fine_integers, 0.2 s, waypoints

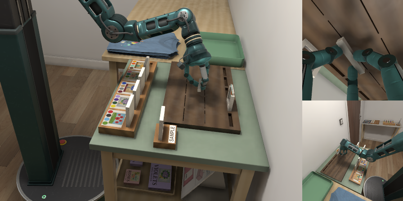R 596 -165 85, 21 -1 -98, -28 96 -7, 25, tips 0 -27 153, 9 5 151, -23 13 153. Base. Camera 376 -1119 649, 4 83 -56, 100 -2 3
59565,-16454,8510,-4203,29029,-573,2545,0,-2660,15300,856,494,15105,-2302,1329,15292,0,0,0

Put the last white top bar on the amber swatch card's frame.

67039,-20855,11317,-4589,27006,-1074,1042,0,-2583,15261,-636,-386,14176,-2185,1304,15256,-6,0,4
